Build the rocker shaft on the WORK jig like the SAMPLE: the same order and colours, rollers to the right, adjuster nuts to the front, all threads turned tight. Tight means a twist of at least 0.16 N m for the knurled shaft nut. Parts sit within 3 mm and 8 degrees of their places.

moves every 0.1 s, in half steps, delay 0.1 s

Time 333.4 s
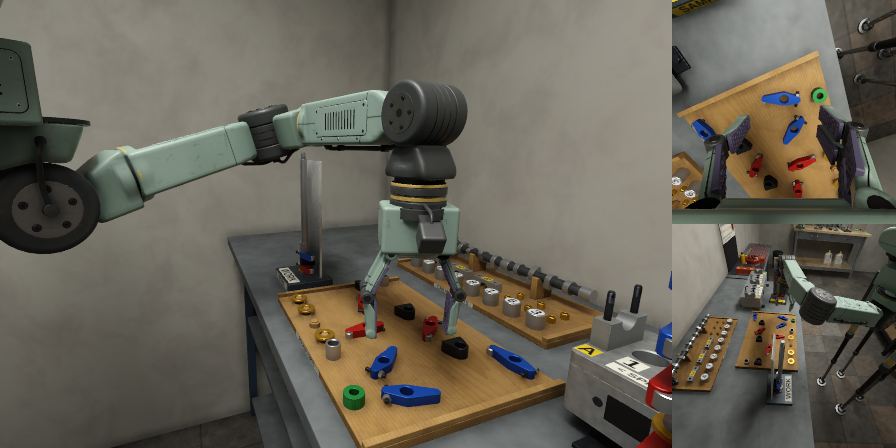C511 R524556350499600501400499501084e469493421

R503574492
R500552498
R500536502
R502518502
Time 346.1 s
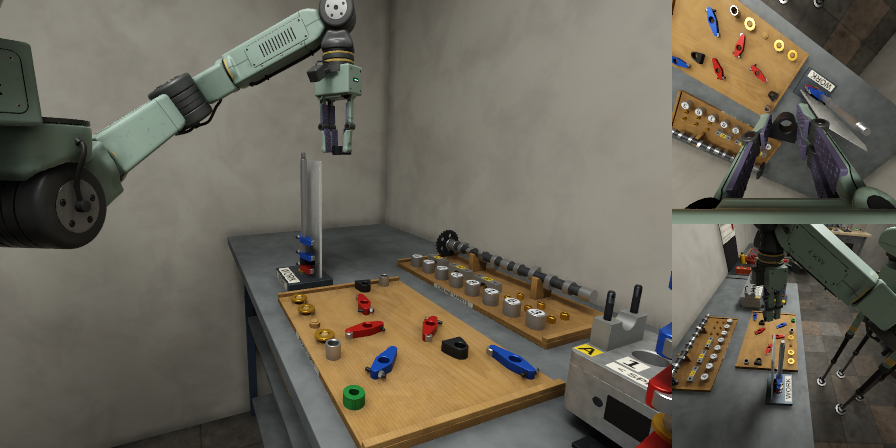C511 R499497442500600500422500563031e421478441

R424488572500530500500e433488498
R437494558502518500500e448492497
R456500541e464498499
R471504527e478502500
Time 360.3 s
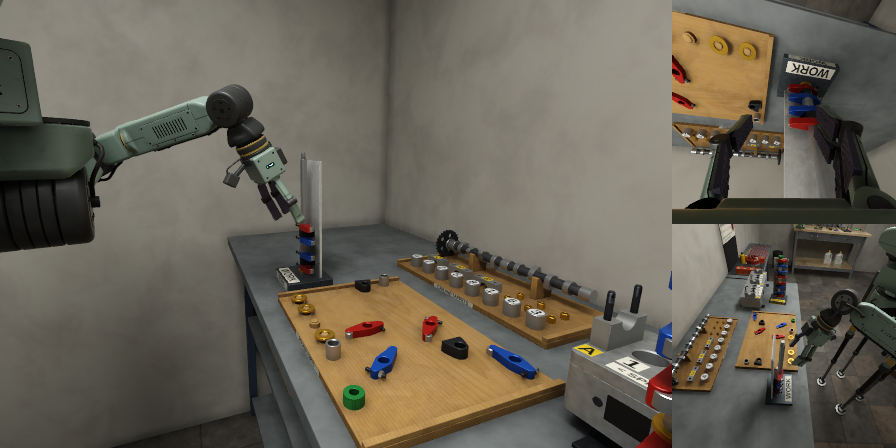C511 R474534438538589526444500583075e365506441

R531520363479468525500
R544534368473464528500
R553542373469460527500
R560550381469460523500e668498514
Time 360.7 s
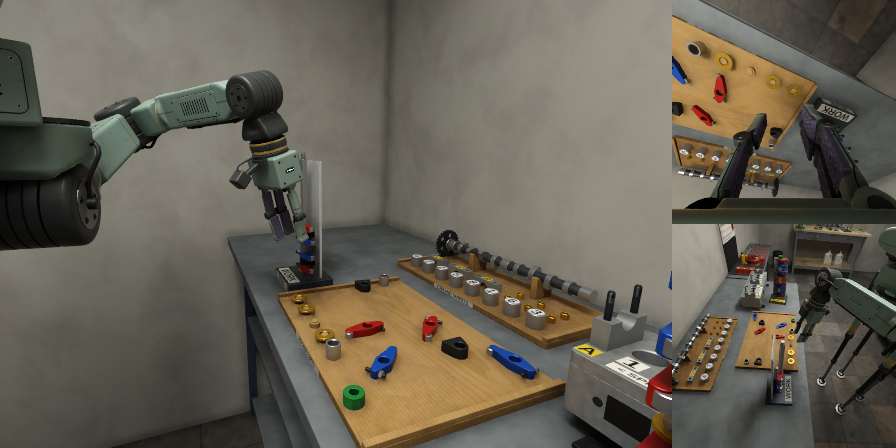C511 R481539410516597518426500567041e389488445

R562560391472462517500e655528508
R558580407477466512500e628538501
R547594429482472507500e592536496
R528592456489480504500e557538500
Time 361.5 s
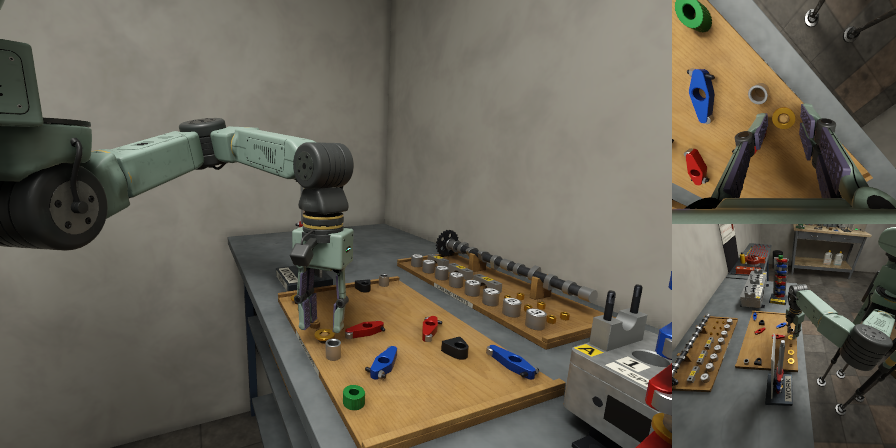C511 R495569384500600500408500538041e430497446

R500510500
hold
R500502500
hold
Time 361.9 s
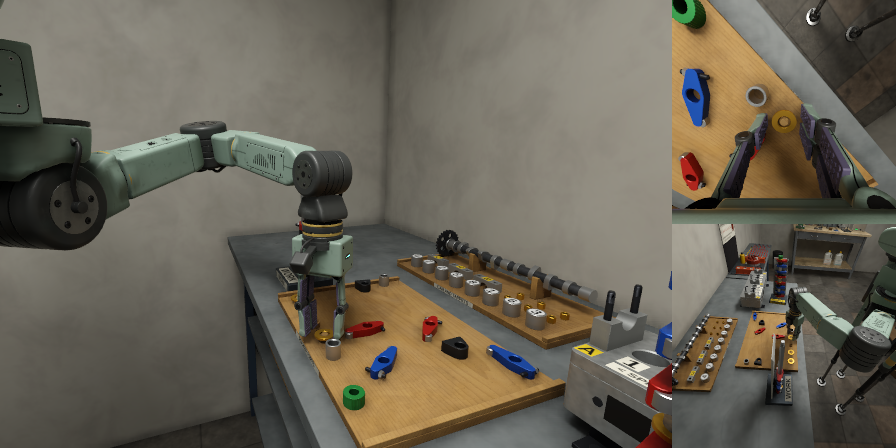C511 R495571385500600500408500538041e430498446

hold
R500506498
R500512498
R500514498
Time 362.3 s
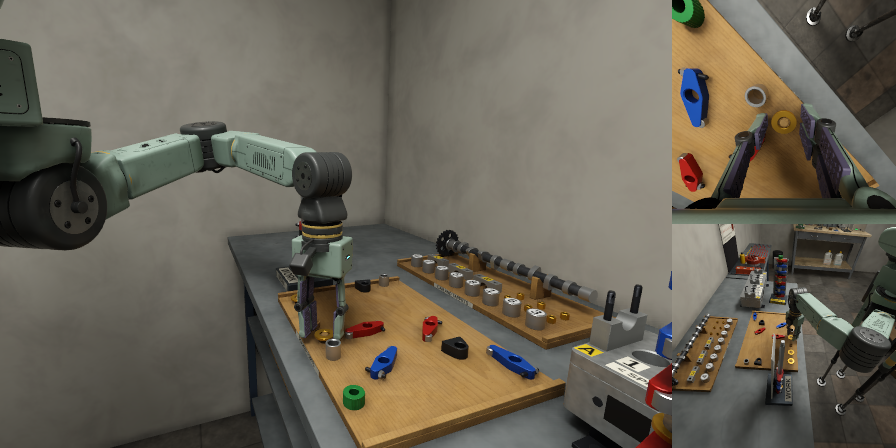C511 R495572384500600500408500538041e430499446

R498512500500500500489
hold
R500502500
hold
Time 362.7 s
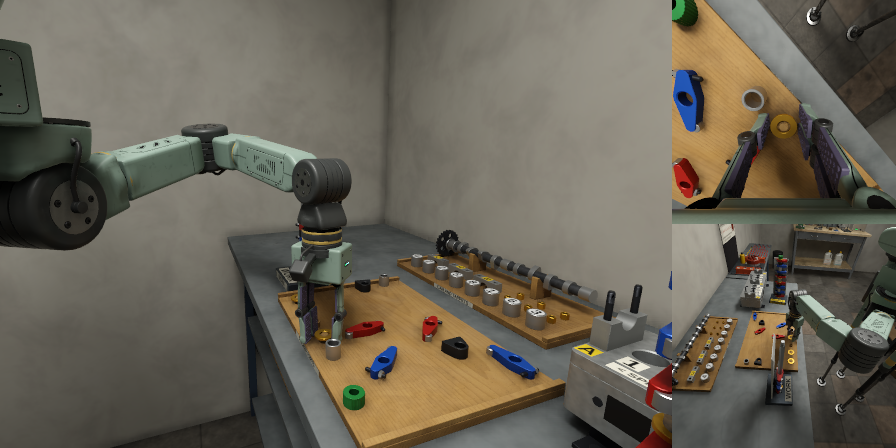C511 R495574384500600500408500538034e430500446

R500496500500500500492
R500480500
R500456502
R499426506500502500504
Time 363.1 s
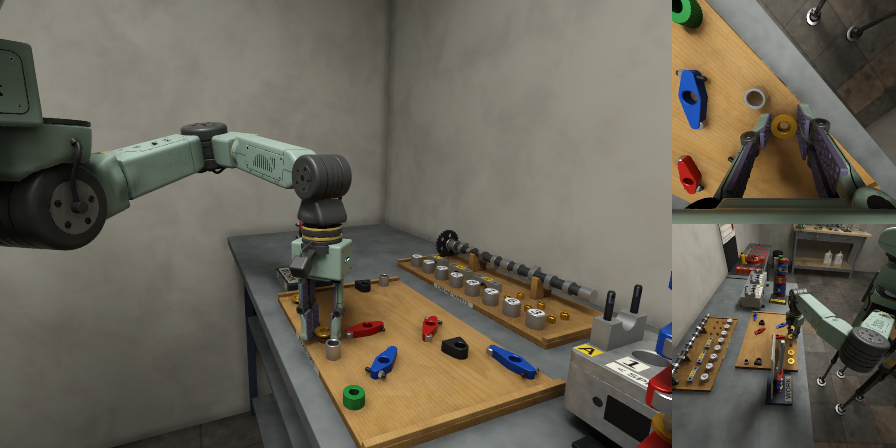C511 R495571384500600500408500538032e430499446

R496402511500506500500
R489388525500512502500
R483376538500514502500
R479378549500516500500
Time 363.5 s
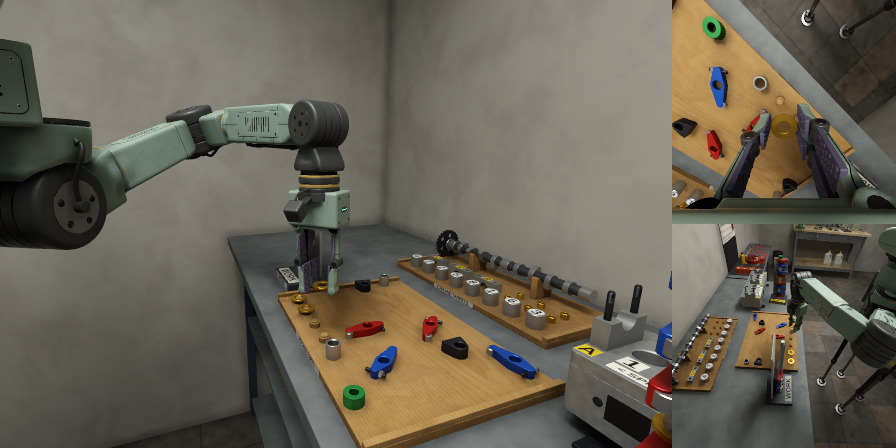C511 R494550388500600500410500544032e425491445

R475382559502518500500
R471386568502520502500
R468390574502522502500
R463396581500522502500
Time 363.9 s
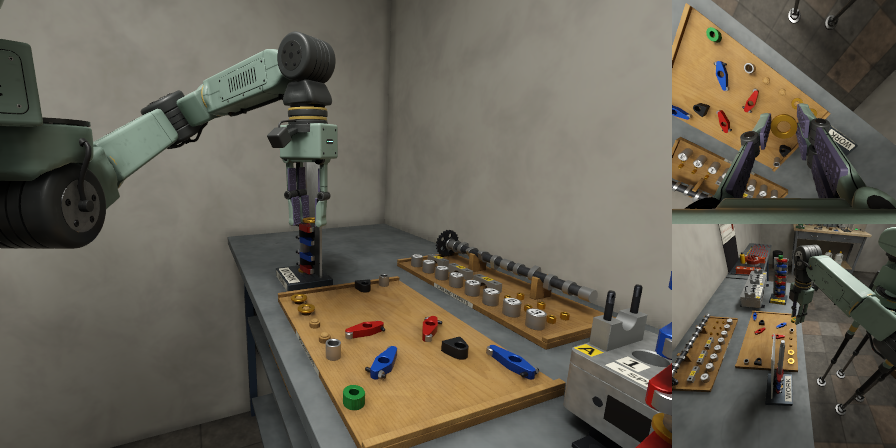C511 R488525401501600500417500555032e414485445

R458402586500522502500e452486495
R453414591502522500500e440470485
R447420600502522500500e434468482
R440440605502520500500e431474479
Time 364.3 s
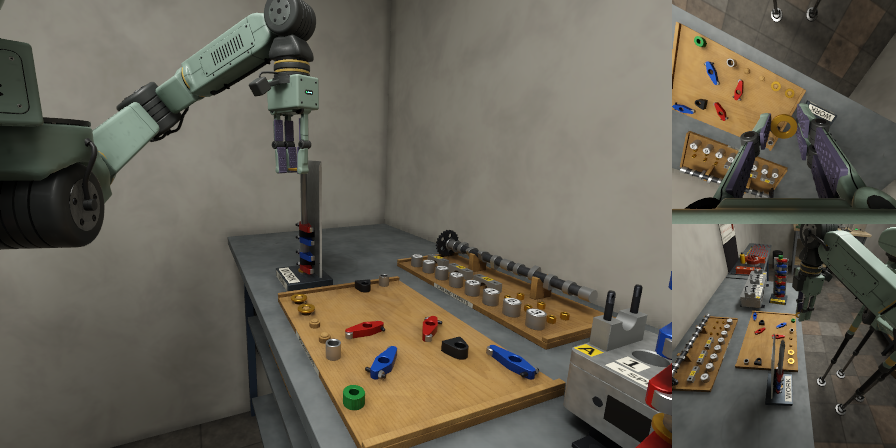C511 R480505419501600500427501568032e402482444

R439458613502518502500e434486484
R454474622502516502500e454488486
R480484622500514500500e485486491
R514494604502510500500e521488498
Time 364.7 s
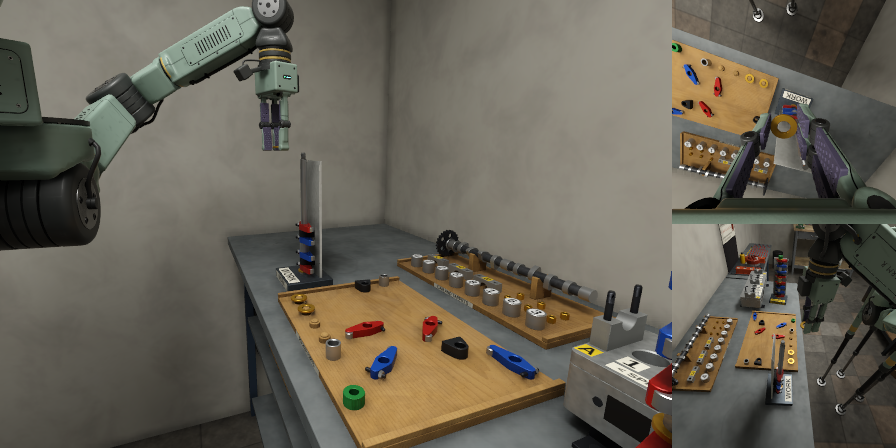C511 R469496443500600499436501577032e390478441

R540500580502506500500e548494505
R546504551504504501500
R537504531
R521502516
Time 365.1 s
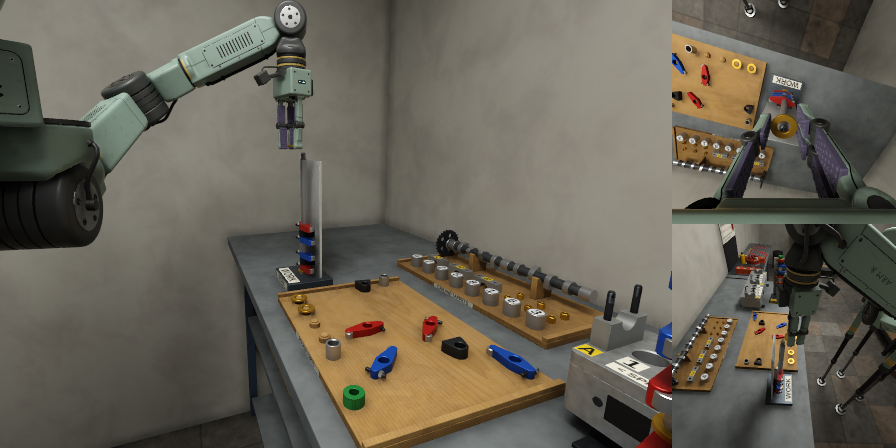C511 R476496457499600499439500580032e397477441

R513502508
hold
hold
hold
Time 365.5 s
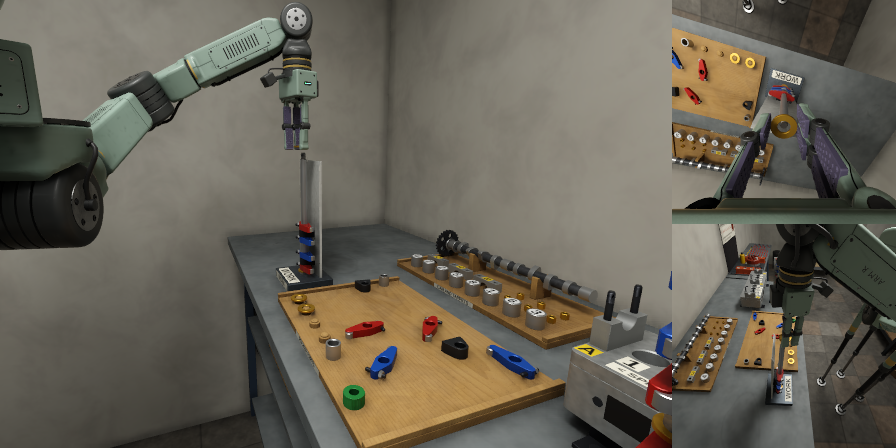C511 R478496459500600500439500580032e400477441

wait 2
R504502503
R505506505
R506510503
R504514503
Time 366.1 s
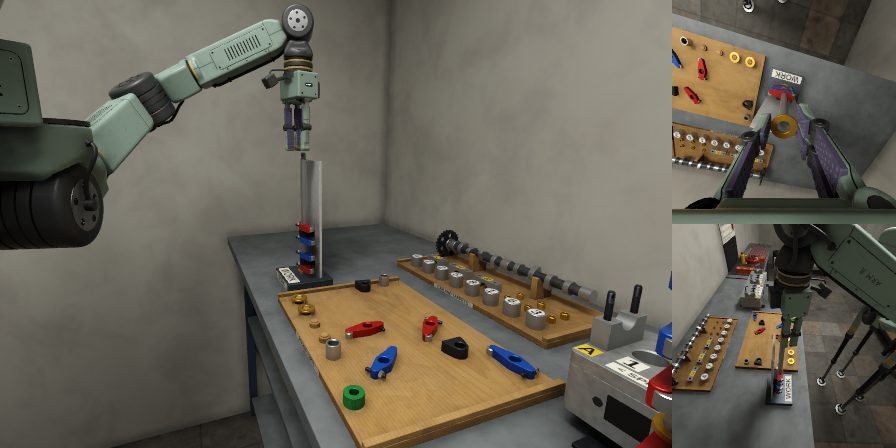C511 R479497460500600500439500580032e401477442

R502522500
R500528500
R500530500
R500532500500500498500
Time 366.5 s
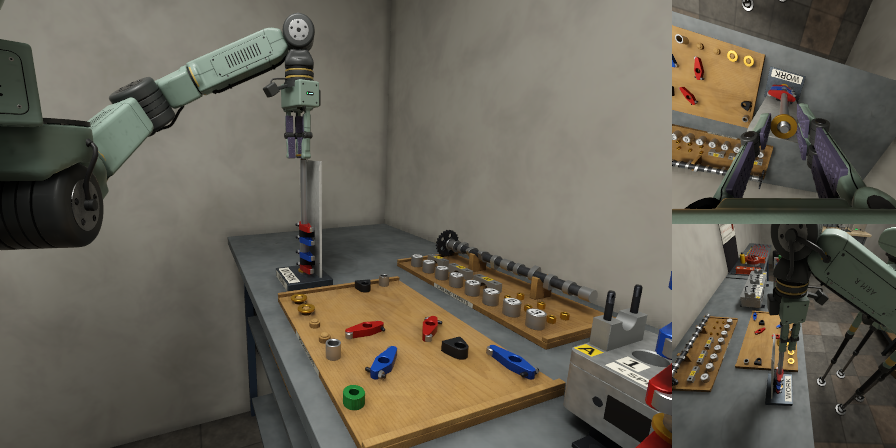C511 R480502460500600500439500579032e400479443

R498538500506500491500
R498542500513500484500
R496542499519500475500
R496542497522500469500
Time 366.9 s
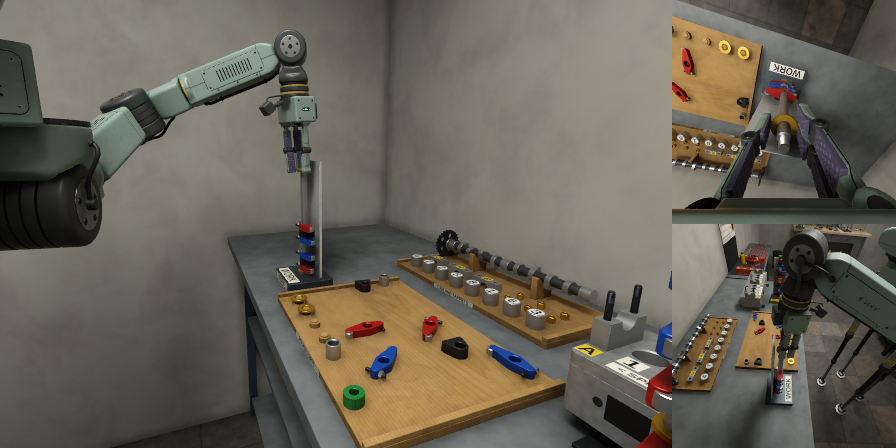C511 R479511460508599507439499579032e394484444

R496544497524500468500
R498544498524500470500
R498548498521500471500
R498558500519500475500
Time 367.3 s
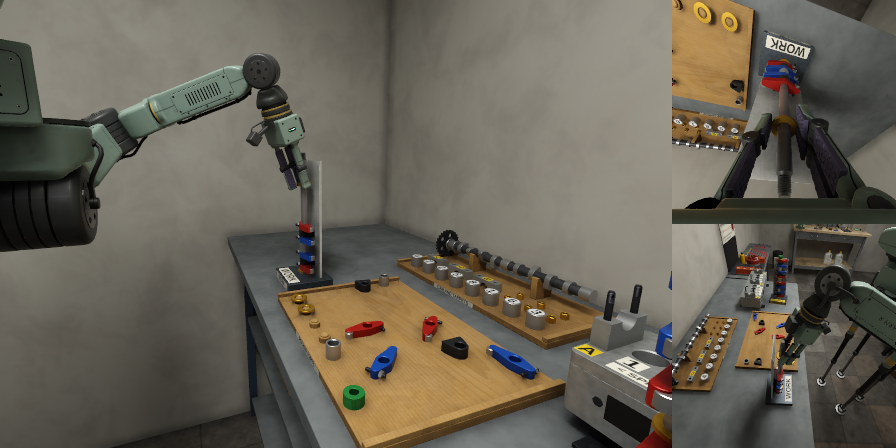C511 R479520459530592524439499579030e378494444

R498570498509500485500
R500578498
R500570500
R500550500498500502511
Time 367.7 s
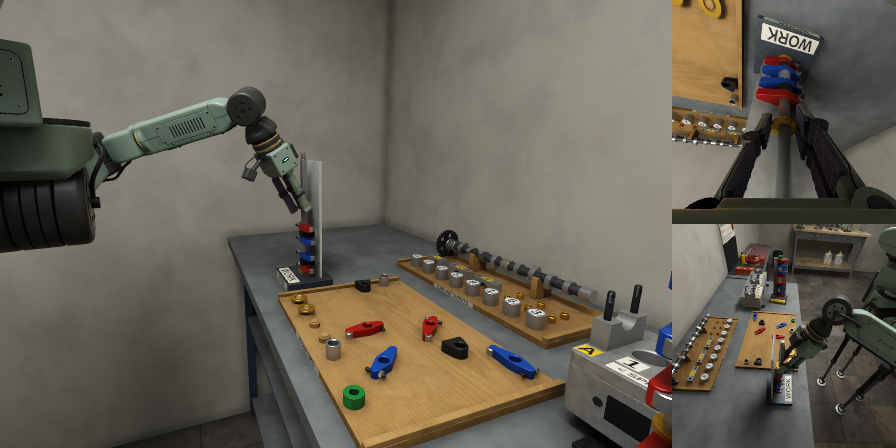C511 R479534459539587530439500579030e368506443

R500526500500500502500
hold
hold
hold
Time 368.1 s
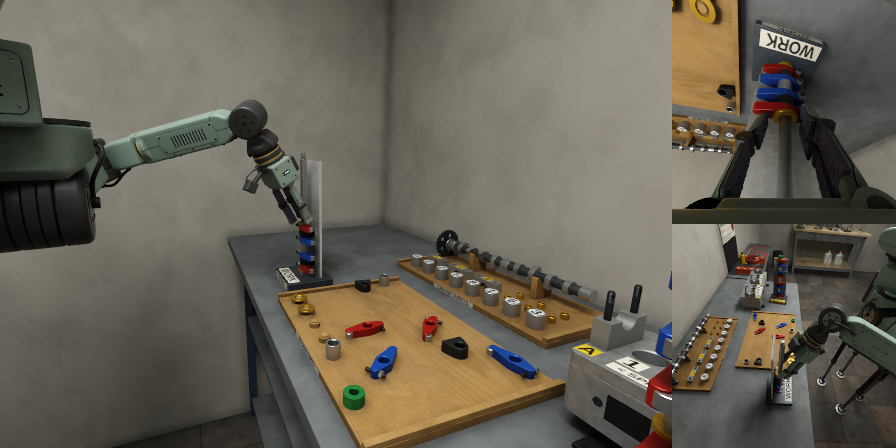C511 R479539459539587530439500579041e367509443

hold
R489486492
R475474483
R449488468
R434516451500500500491
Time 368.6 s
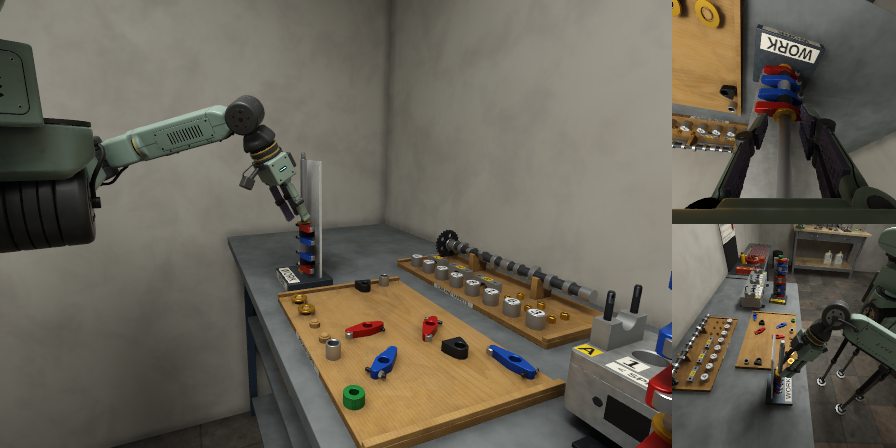C511 R476536457538587530439500579041e365507442

R457536421497500504500
R500542396493500507500
R538542383487502514500
R554538382484502520500
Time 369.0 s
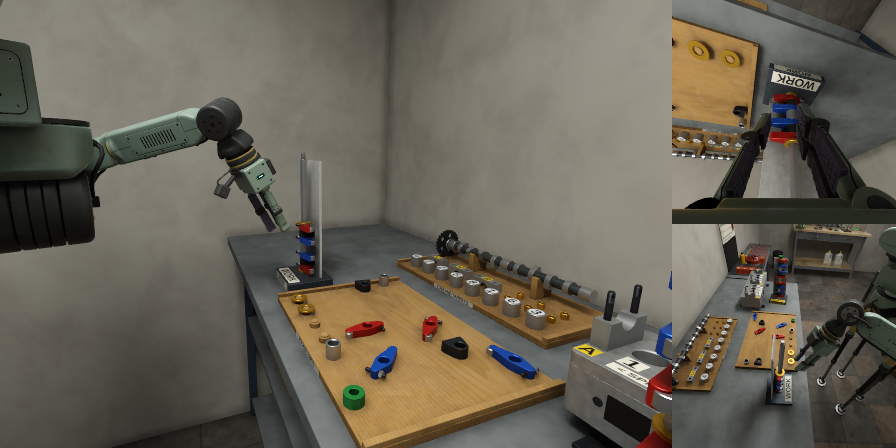C511 R468542442537588529439500579032e359509438

R559532387482500523500
R560532385479500525500
R558530382479500527500
R556532380479500527500
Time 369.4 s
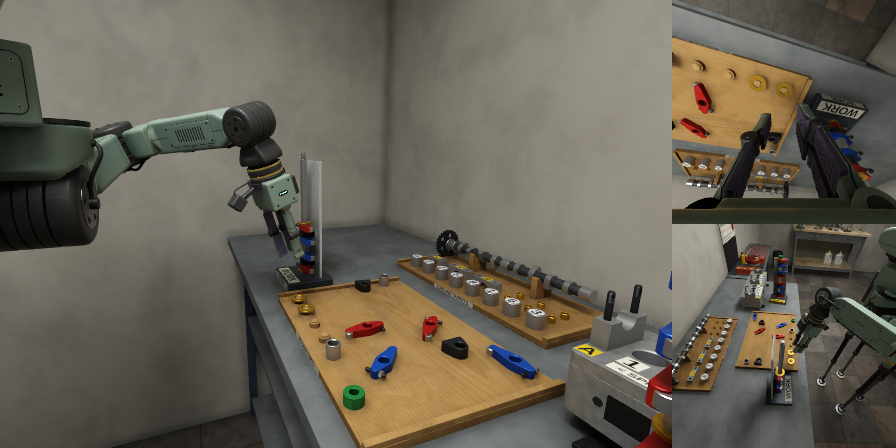C511 R480549418522596517439500579032e385499447

R554530384480500523500
R552530381482502519500
R549532385487502514500
R546536390490500510500
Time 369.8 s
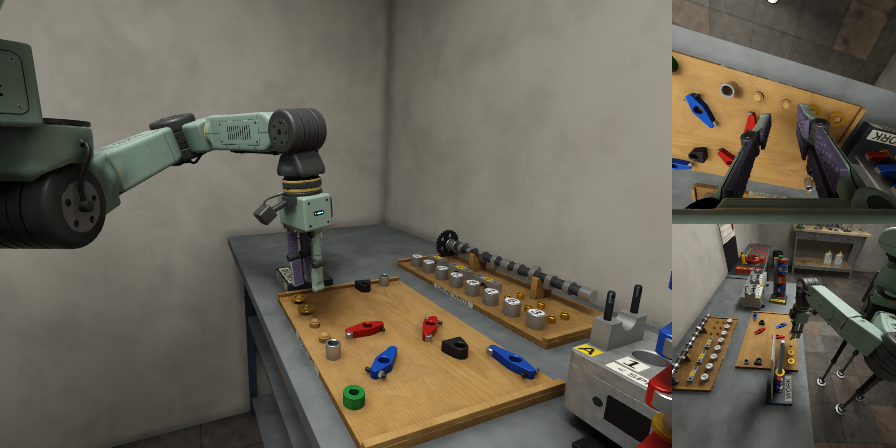C511 R491556393505600504439499579032e418495448

R535538417
R523538443
R511534474
R504530491
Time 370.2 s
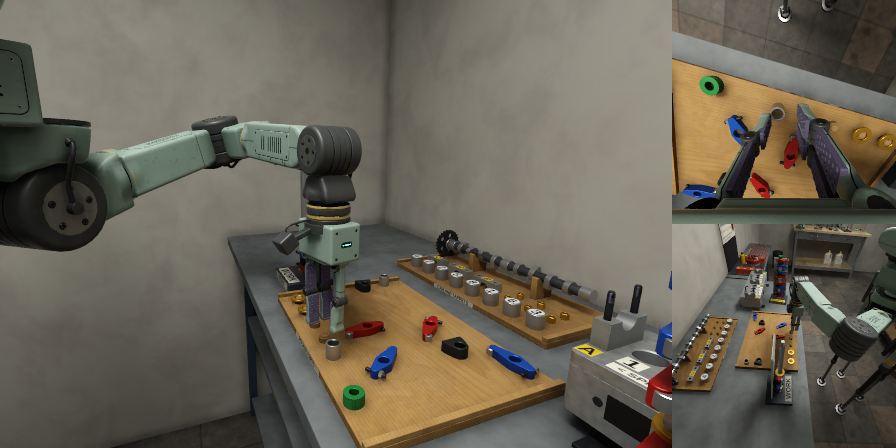C511 R498563374499600501439499579032e439497442

R502518500
R500510502
hold
hold
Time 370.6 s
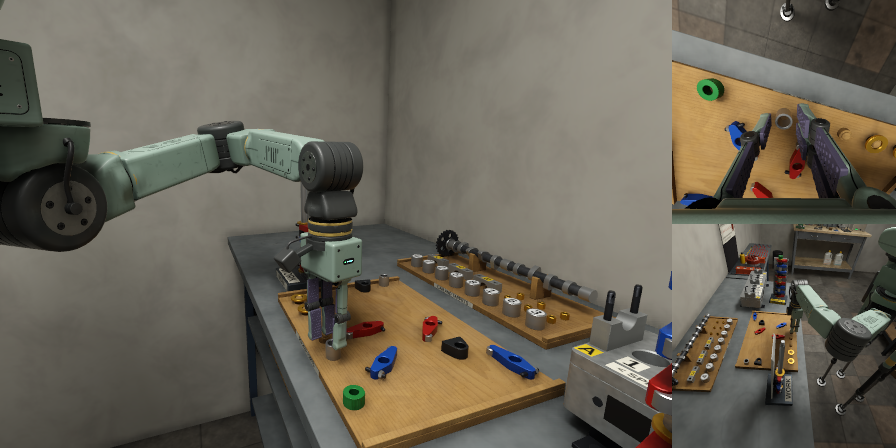C511 R499568373500600500439500579032e441499442

hold
R500508500
R498516500
R498520500
R500518500
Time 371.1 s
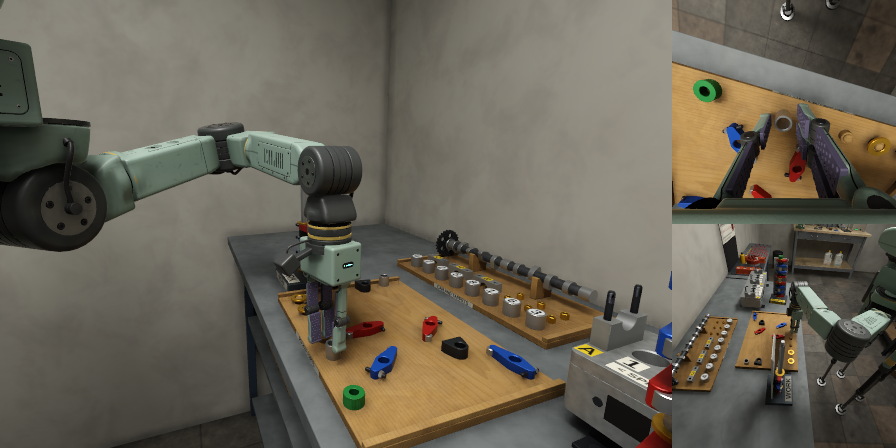C511 R498570373500600500439500579032e441500443

R500514500
R500510500500500500489
R500506500
hold
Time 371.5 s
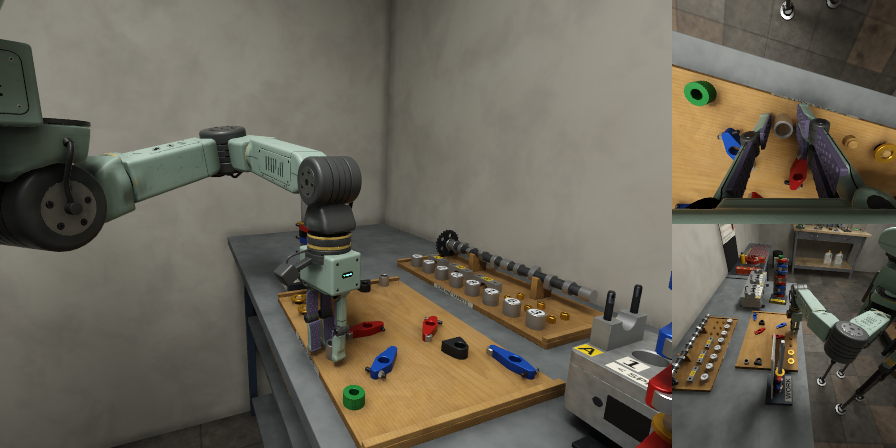C511 R498573373500600500439500579032e441501443

hold
R500496500500500500493
R500480500
R500456502
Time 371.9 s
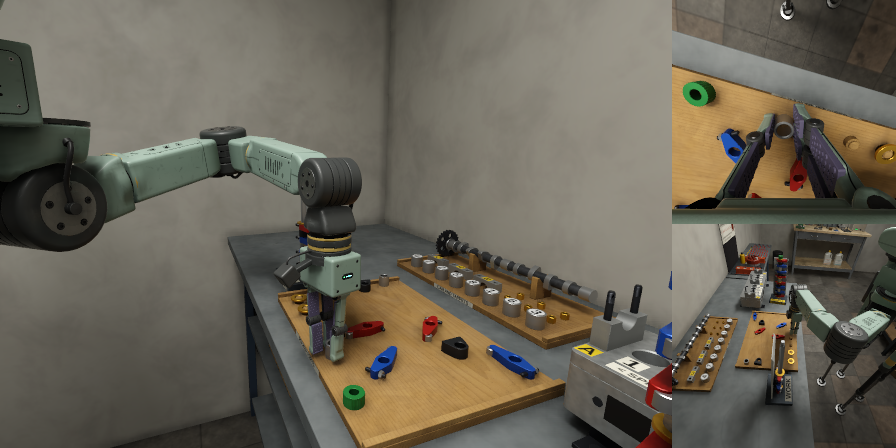C511 R498573373500600500439500579023e441501443

R498428510
R494406521
R491390539
R488384555
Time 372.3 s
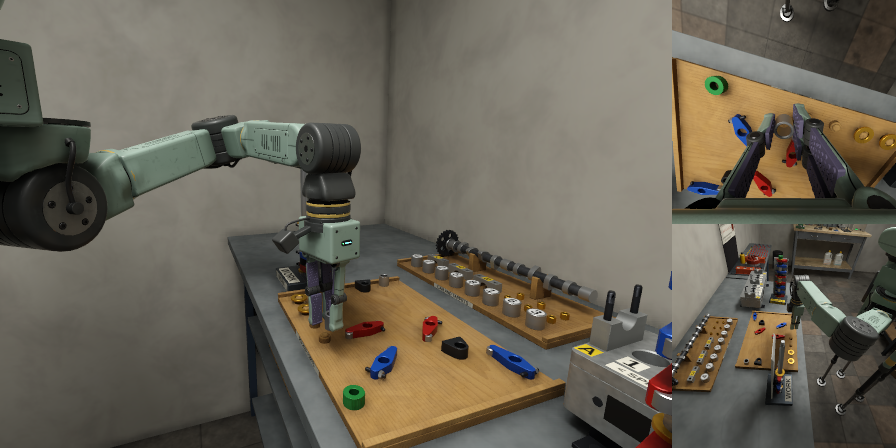C511 R498559375501600500439500579022e437495443

R486382567
R485388572
R484390576
R481390580
